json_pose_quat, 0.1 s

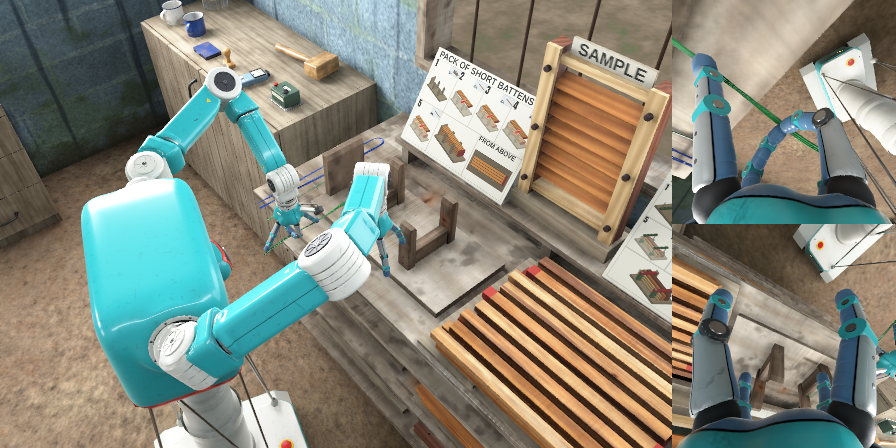R 477 -80 1064, 0 0 -100, 0 100 0, 126, tips 0 -73 123, 72 0 123, 0 72 123, -72 0 123. L 367 262 833, 1 1 -100, 27 -96 0, 0, tips 0 5 112, 85 0 117, 0 -6 112, -88 0 116. Base. Camera 119 -937 2093, 21 67 -71, 93 -36 -6
{"right": {"position": [0.477, -0.080, 1.064], "rotation": [0.001, 0.000, -1.000, 0.000], "gripper": 0.126, "thumb": [0.000, -0.073, 0.123], "index": [0.072, 0.000, 0.123], "middle": [0.000, 0.072, 0.123], "ring": [-0.072, 0.000, 0.123]}, "left": {"position": [0.367, 0.262, 0.833], "rotation": [0.003, -0.991, -0.135, -0.007], "gripper": 0.000, "thumb": [0.000, 0.005, 0.112], "index": [0.085, 0.000, 0.117], "middle": [0.000, -0.006, 0.112], "ring": [-0.088, 0.000, 0.116]}, "base": [0.000, 0.000, 0.000]}

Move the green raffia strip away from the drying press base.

{"right": {"position": [0.476, -0.080, 1.064]}, "left": {"gripper": 0.028, "thumb": [0.000, 0.022, 0.112], "index": [0.094, 0.000, 0.110], "middle": [0.000, -0.022, 0.111], "ring": [-0.093, 0.000, 0.111]}}
